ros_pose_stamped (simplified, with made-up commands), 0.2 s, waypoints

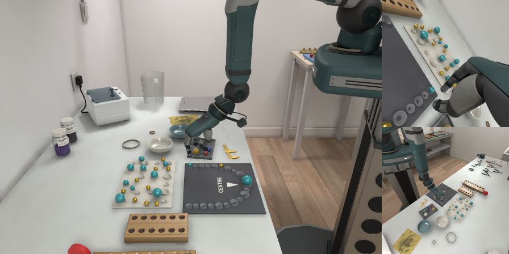R 468 235 58, 12 -6 -99, 80 60 6, 9, tips 15 30 124, 15 65 126, 7 43 74. Camera 172 1036 570, 33 -83 -44, -93 -36 -1
pose: {position: {x: 0.4682, y: 0.2346, z: 0.0575}, orientation: {x: 0.446, y: 0.892, z: 0.001, w: 0.067}}
gripper: {position: 0.0094}
thumb: {thumb_x: 0.0148, thumb_y: 0.0296, thumb_z: 0.1242}
index: {index_x: 0.0150, index_y: 0.0648, index_z: 0.1257}
middle: {middle_x: 0.0067, middle_y: 0.0432, middle_z: 0.0735}

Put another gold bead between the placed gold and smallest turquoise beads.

pose: {position: {x: 0.5154, y: 0.2399, z: 0.0561}, orientation: {x: 0.499, y: 0.866, z: 0.001, w: 0.030}}
gripper: {position: 0.0090}
thumb: {thumb_x: 0.0147, thumb_y: 0.0297, thumb_z: 0.1242}
middle: {middle_x: 0.0066, middle_y: 0.0435, middle_z: 0.0728}
